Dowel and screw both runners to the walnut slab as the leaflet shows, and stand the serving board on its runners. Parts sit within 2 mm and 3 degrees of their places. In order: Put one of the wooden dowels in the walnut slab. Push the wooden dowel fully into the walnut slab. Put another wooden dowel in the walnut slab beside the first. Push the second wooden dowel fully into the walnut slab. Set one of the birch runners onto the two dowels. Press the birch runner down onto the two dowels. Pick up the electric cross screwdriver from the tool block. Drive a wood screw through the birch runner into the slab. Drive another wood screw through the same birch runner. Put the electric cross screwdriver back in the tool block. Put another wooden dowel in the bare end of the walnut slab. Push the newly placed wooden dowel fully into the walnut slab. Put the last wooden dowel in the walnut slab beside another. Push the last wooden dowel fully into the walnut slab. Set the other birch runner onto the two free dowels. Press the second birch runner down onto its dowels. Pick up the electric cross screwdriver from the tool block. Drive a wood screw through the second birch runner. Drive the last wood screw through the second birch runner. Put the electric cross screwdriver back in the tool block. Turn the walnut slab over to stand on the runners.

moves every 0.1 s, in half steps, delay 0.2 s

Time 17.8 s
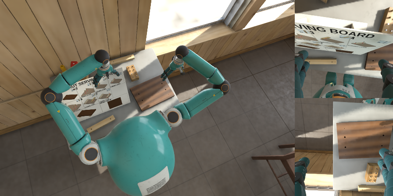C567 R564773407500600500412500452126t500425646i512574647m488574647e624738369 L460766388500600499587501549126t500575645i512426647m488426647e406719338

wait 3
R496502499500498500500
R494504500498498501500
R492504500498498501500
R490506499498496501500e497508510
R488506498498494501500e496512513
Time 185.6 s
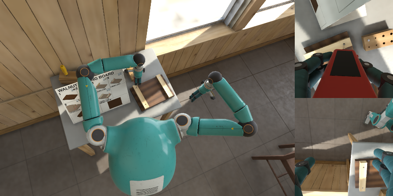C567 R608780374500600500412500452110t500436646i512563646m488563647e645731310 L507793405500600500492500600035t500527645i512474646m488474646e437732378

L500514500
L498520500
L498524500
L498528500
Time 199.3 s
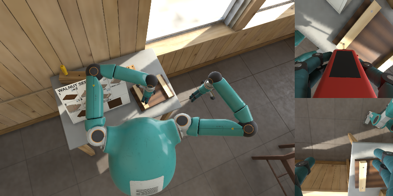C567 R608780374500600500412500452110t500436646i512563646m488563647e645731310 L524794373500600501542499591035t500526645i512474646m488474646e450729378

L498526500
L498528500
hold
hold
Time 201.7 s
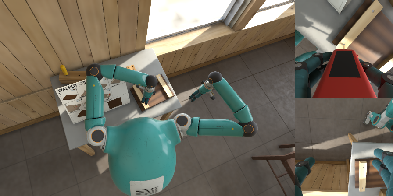C567 R608780374500600500412500452110t500436646i512563646m488563647e645731310 L524796373500600501541500591035t500526645i512474646m488474646e450730379

L498528500
L498528500
L498528500
L498528500
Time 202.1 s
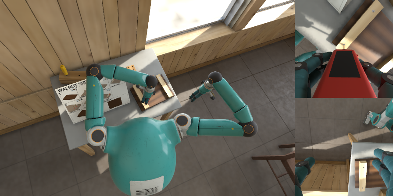C567 R608780374500600500412500452110t500436646i512563646m488563647e645731310 L524797373500600501541500591035t500526645i512474646m488474646e450730379

L498528500
L498528500
L498528500
hold
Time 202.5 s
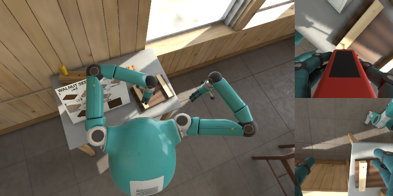C567 R608780374500600500412500452110t500436646i512563646m488563647e645731310 L524797373500600501541500591035t500526645i512474646m488475646e450730379

L498530500
hold
L498528500
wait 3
L498506500
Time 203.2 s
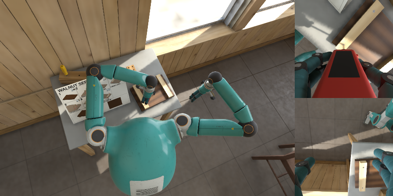C567 R608780374500600500412500452110t500436646i512563646m488563647e645731310 L524797373500600501540500592035t500526645i512473646m488475646e450730379

L498482500
L496452502
L490424507
L479412517500500500500
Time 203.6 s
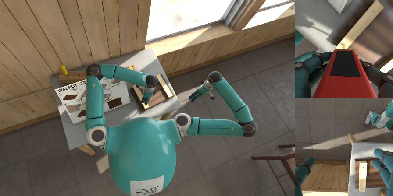C567 R608780374500600500412500452110t500436646i512563646m488563647e645731310 L524796373499600500541500591035t500527645i512474646m488474646e450730379

L468410528500496500500
L460408535500494500500
L456406537500494500500
L458406537500494500500
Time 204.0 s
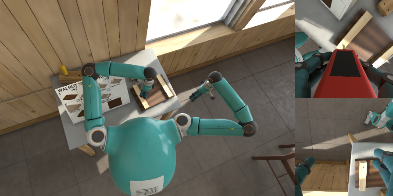C567 R608780374500600500412500452110t500436646i512563646m488563647e645731310 L520778377500600500541500591035t500527645i512474646m488474646e445722375

L458408537500494500500
L454410539500494502500
L448414539500494502500
L441420540500494500500e482474477
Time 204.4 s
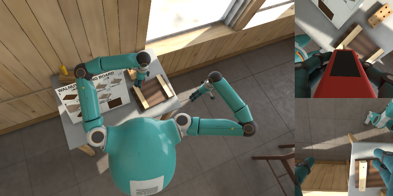C567 R608780374500600500412500452110t500436646i512563646m488563647e645731310 L511760384500600500537500593035t500527645i512474646m488474646e439716370

L433430543500494500500e478476475
L423442545502492502500e474474472
L417452546502492502500e470482474
L409466544500494500500e467494480
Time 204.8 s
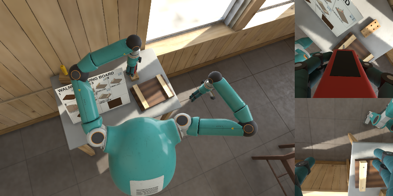C567 R608780374500600500412500452110t500436646i512563646m488563647e645731310 L497740394500600499532501595035t500527645i512474646m488474646e435711365

L405480544500494500500e464496478
L403490542502494502500e464494476
L400494541502494502500e466494478
L400502541500494500500e469500482
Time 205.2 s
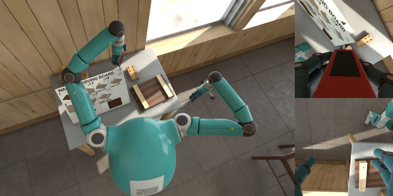C567 R608780374500600500412500452110t500436646i512563646m488563647e645731310 L477732404500600499527501596035t500527645i512474646m488474646e427708360

L400508539500494500500e469506486
L400518537500494502500e469514492
L404528532500494502500e468520494
L406542528500492502500
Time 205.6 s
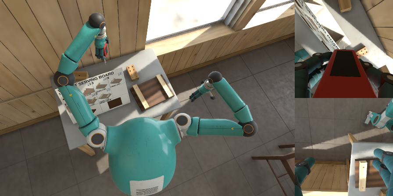C567 R608780374500600500412500452110t500436646i512563646m488563647e645731310 L455732413501600499523501597035t500527645i512474646m488474646e420709356

L411550522502492500500
L419562517502494500500
L423572511500494502500
L430580507500494502500
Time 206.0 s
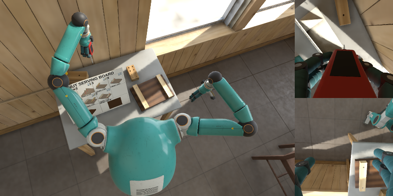C567 R608780374500600500412500452110t500436646i512563646m488563647e645731310 L434741419500600499517501599035t500527645i512474646m488474646e412714355

L436582504500494500500
L436584504500494500500
L438584504500494500500
L442582504500494500500e473526484
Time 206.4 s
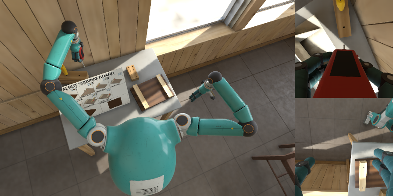C567 R608780374500600500412500452110t500436646i512563646m488563647e645731310 L418759421500600499513501599035t500527645i512474646m488474646e401723352

L450576501500494500500e477524485
L470560500
L488544501
L498522500
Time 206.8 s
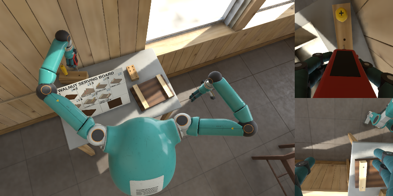C567 R608780374500600500412500452110t500436646i512563646m488563647e645731310 L406776421500600499509501600035t500527645i512474646m488474646e395730349

L500506500
hold
hold
L500510500502500500500
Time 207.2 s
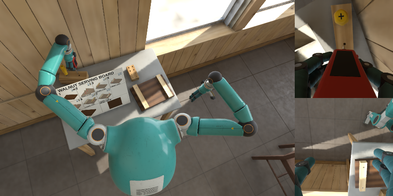C567 R608780374500600500412500452110t500436646i512563646m488563647e645731310 L403784421500600499508501600035t500527645i512474646m488474646e393733348

L502524500
L502526500502500500500
L502522502
L500526500
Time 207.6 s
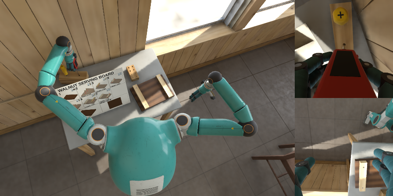C567 R608780374500600500412500452110t500436646i512563646m488563647e645731310 L403788421500600500508500600035t500527645i512474646m488474646e392734348

L500534500
L500542500
L500544500
L500538500
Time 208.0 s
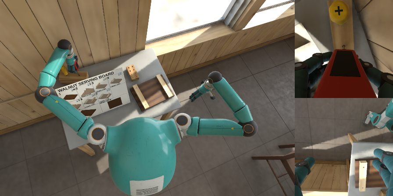C567 R608780374500600500412500452110t500436646i512563646m488563647e645731310 L403794422500600501508500600035t500527645i512474646m488474646e391736347

L500530500
L500520500
L500514500
L500506500
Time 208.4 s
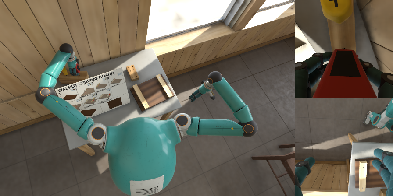C567 R608780374500600500412500452110t500436646i512563646m488563647e645731310 L403803422500600500508500600035t500527645i512474646m488474646e391739348

hold
hold
L500500500t500483494i500513496m500514496
Lt500499500i500501500m500501500
Lt500501500i500499500m500499500
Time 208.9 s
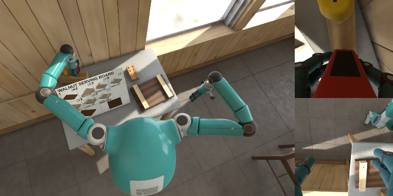C567 R608780374500600500412500452110t500436646i512563646m488563647e645731310 L403805422500600500508500600035t500527645i512474646m488474646e390740348

Lt500502500i500498500m500498500
Lt500503500i500497500m500497500
Lt500507500i500492500m500492500
Lt500507500
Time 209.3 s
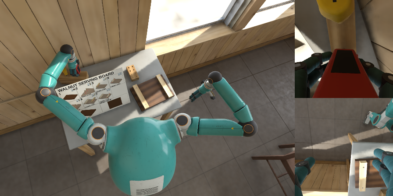C567 R608780374500600500412500452110t500436646i512563646m488563647e645731310 L403805422500600501508499600041t500530645i512471646m488472647e390740348

hold
hold
hold
L500488498
L500468498
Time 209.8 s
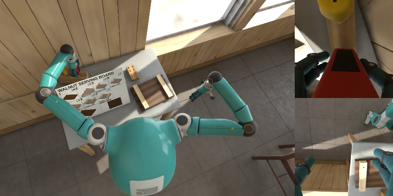C567 R608780374500600500412500452110t500436646i512563646m488563647e645731310 L403805422500600501508499600055t500536645i512465647m488465647e390740348

L500440500e508472497
L500416500
L500404500
L500406500
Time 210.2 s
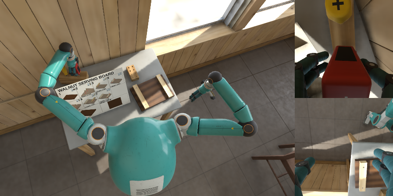C567 R608780374500600500412500452110t500436646i512563646m488563647e645731310 L403798421500600501508499600055t500537645i512464646m488464647e391737347

L500418500
L500440500
L500464500
hold
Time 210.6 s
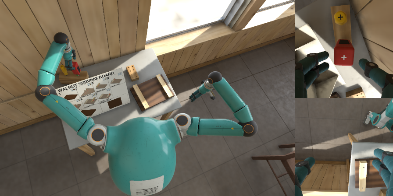C567 R608780374500600500412500452110t500436646i512563646m488563647e645731310 L403777421500600501508499600055t500537645i512464646m488464647e394731348

L500498500
hold
hold
R485510513t500509499i500491500m500493499 L501488482t500499500i500501500m500501500
R466522526t500512499i500487500m500489499 L499472460
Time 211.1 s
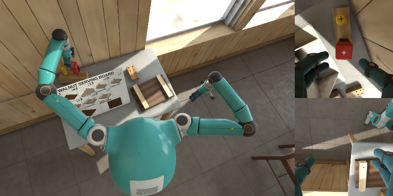C567 R608780374500600500412500452110t500436646i512563646m488563647e645731310 L403773421500600501508499600055t500537645i512464646m488464647e395729348

R449532541t500511500i500487500m500489500 L498456440
R435540552t500507500i500488500m500487500 L501446424
R430546557t500504500i500487500m500487500 L502444416
R428546559t500504500i500488500m500488500 L500446412
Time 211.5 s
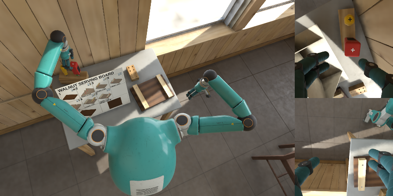C567 R603783378500600500412500453092t500445645i512554646m488555646e646731320 L403768416500600501508499600054t500536645i512465647m488465647e391728342

R428546561500498500500t500506500i500490500m500489500 L500458406498500500500e475496431
R426548561t500508500i500495500m500495500 L501474400
R426548559502500500500t500509500i500496500m500496500 L501494396
R428546559t500509500i500498500e452544599 L499512398
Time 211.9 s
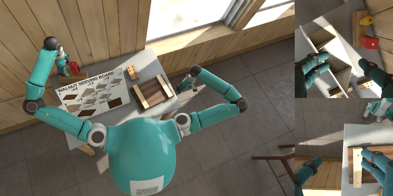C567 R585795393500600499412499452070t500452646i512539646m488539646e644739347 L404756394499600501508499600054t500536645i512465647m488465647e385726327

R428546559t500502500i500495500m500495500e448540590 L500534404
R432546557t500512498i500488498m500488498 L502550410
R445548544502498500500t500503500i500498500m500498500 L502562414
R462548531i500503500m500503500 L501568420
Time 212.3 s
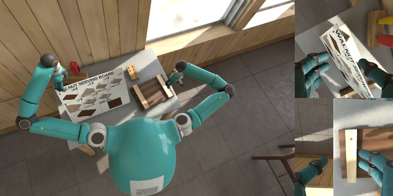C567 R569805406500600499412499452057t500461646i512535646m488535646e634750370 L404758372499600501508499600054t500536645i512465647m488465647e379733309

R481546515m500506501 L501568426e500538414
R492538507 L502564432e508528413
R500522500 L500550446e513516429
R500508500 L500534464e513508449
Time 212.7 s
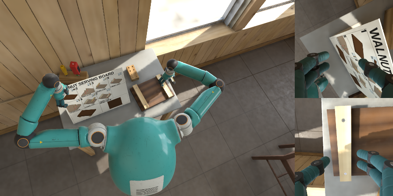C567 R559815413500600500413500452051t500465645i512533646m488533646e626757379 L404772354500600501508499600054t500536645i512465647m488465647e377743291

L501516482e508500475
hold
L500500500
hold
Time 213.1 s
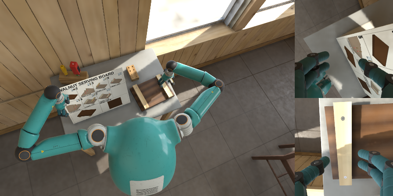C567 R559818413500600500412500452053t500464645i512534646m488534647e626758379 L405780345500600501508499600054t500536645i512465647m488465647e380746279

R500502498
R500512498500502498500
R500524496
R500530496
R500530498
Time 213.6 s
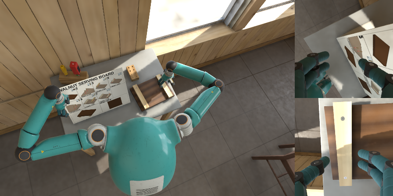C567 R559819413500600500412500452053t500464645i512534646m488534647e626759380 L405780345500600500508500600054t500536645i512465647m488465647e380746279

R500528500
R500524500
R500514500
hold
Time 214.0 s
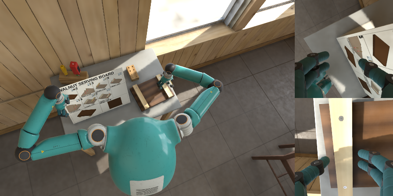C567 R559826413501600500412500452053t500464645i512534646m488534647e626762380 L405780345500600500508500600054t500536645i512465647m488465647e380746279

hold
hold
Rt500505500i500496500m500495500
hold
Rt500505500i500496500m500495500
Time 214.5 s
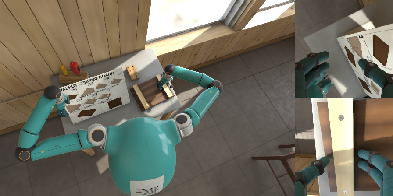C567 R559828413501600500412500452052t500464646i512534646m488534647e626762380 L405780345500600500508500600054t500536645i512465647m488465647e380746279

Rt500505500i500496500m500495500
Rt500505500i500496500m500495500
Rt500505500i500496500m500495500
Rt500505500i500496500m500495500
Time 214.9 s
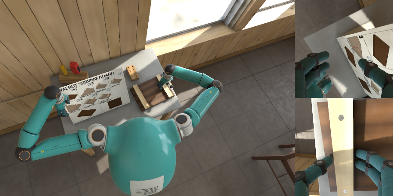C567 R559828413501600500412500452041t500471646i512529646m488528647e626762380 L405780345500600500508500600054t500536645i512465647m488465647e380746279

Rt500505500i500496500m500495500
Rt500501500i500496500m500495500
Ri500496501m500500499
Ri500496501
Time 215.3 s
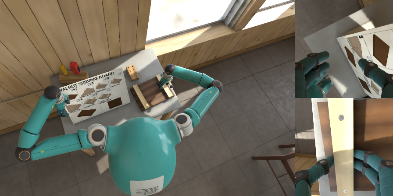C567 R559828413501600500412500452032t500475646i512525646m488524647e626762380 L405780345500600500508500600054t500536645i512465647m488465647e380746279

Rt500509498i500497499m500494499
Rt500521492i500487495m500484495
Rt500532485i500478491m500475491
Rt500533483i500475490m500474490
Rt500533483m500473489
hold
Rt500532484
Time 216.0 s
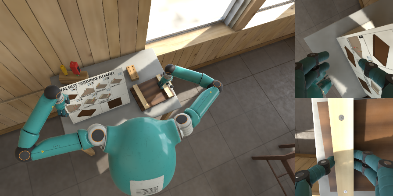C567 R559828413500600500412500452027t500478645i512522646m488522646e626762380 L405780345500600500508500600054t500536645i512465647m488465647e380746279

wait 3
R498498498
hold
hold
R516498493500506500500
R533498488500512502500
R547498485500514500500
R553498482500514500500
R555498480500516500500
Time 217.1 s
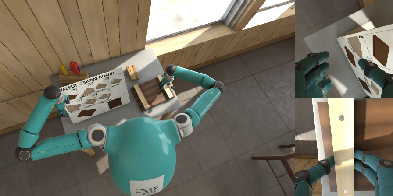C567 R561828412500600500411500455027t500478645i512522646m488522646e629761377 L405780345500600500508500600054t500536645i512465647m488465647e380746279

R555496482500516498500
R549496485500514498500
R537498488500510500500
R520496493500506500500
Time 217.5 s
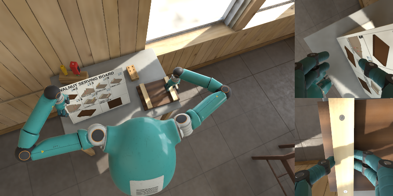C567 R573828407500600500406500467027t500478645i512523646m488522646e636757368 L405780345500600500508500600054t500536645i512465647m488465647e380746279

hold
hold
hold
Rt500517494i500487496m500486496
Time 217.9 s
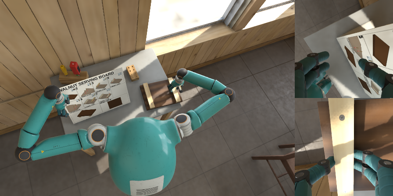C567 R578828406499600500404500472027t500478645i512522646m488522646e639755364 L405780345500600500508500600054t500536645i512465647m488465647e380746279

Rt500501500i500499500m500499500
Rt500499500i500501500m500501500
Rt500498500i500502500m500502500
Rt500497499i500503499m500503499
Rt500492500i500508500m500508500
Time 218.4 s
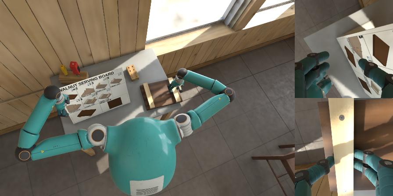C567 R578828406500600500404500472032t500475646i512524647m488524647e639755364 L405780345500600500508500600054t500536645i512465647m488465647e380746279

Rt500489500i500510500m500510500
R502502500
Rt500495500
hold
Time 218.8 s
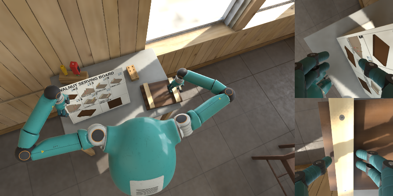C567 R578827406500600500404500472048t500467645i512532647m488532647e639755364 L405780345500600500508500600054t500536645i512465647m488465647e380746279

R500488500
R500464500
R500450500
R498450500
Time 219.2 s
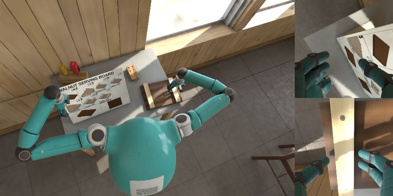C567 R578825406500600500404500472054t500464645i512535647m488535646e639754364 L405780345500600500508500600054t500536645i512465647m488465647e380746279

R498464500
R500484500
hold
hold
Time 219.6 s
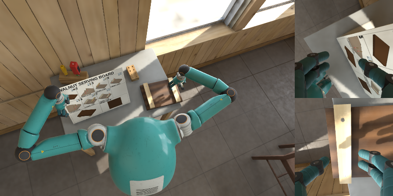C567 R578817406500600500404500471054t500464645i512535647m488535646e639751363 L405780345500600500508500600054t500536645i512465647m488465647e380746279

hold
hold
hold
R500502502
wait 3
B499499501
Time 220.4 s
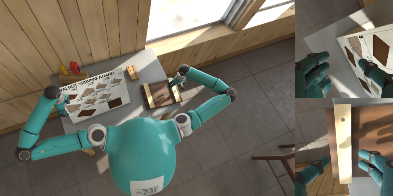C567 R578817406500600500404500471054t500464645i512535647m488535646e639751363 L405780345500600500508500600054t500536645i512465647m488465647e380746279

B496495503
B492490505
B488484508
B484479511
B481475514
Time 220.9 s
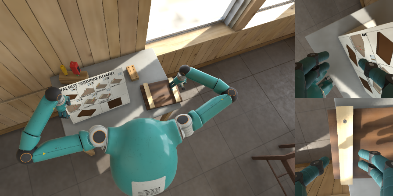C567 R579817405500600500404500471054t500464645i512535647m488535646e641751362 L406781343500600500507500600054t500536645i512465647m488465647e382746276

B479471516
B477468517
B475466518
B473465519
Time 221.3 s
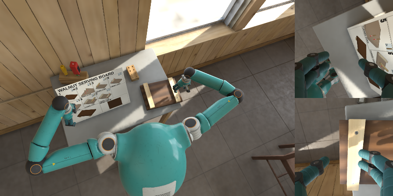C567 R588817401500600500406500466054t500464645i512535647m488535646e650751361 L418781330500600500503500600054t500536645i512465647m488465647e395746264

B473464520
B473464520
B474465519
B475467518
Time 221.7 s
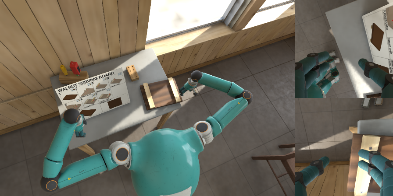C567 R599816395500600500408500461054t500464645i512535647m488535646e663751360 L433780315500600500497500600054t500536645i512465647m488465647e413746248

B477470517
B480473515
B483477513
B486481510
